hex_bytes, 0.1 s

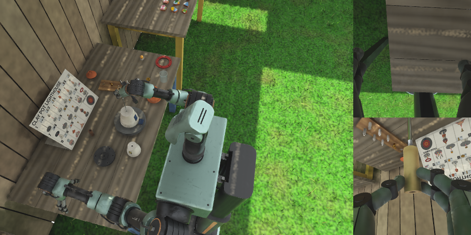R -302 1083 792, -51 72 47, -69 -2 -72, 15, tips 0 -17 145, 12 14 146, -12 16 147. L -514 1232 264, 0 100 0, 24 0 97, 126, tips 0 75 145, 12 -74 147, -12 -74 147. Base. Camera 1444, 0 87 50, 100 0 0

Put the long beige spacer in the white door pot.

8A17FA8AD800800800FF2800800800800800800800800800800800800800800800000800800800800800800800800800800800800
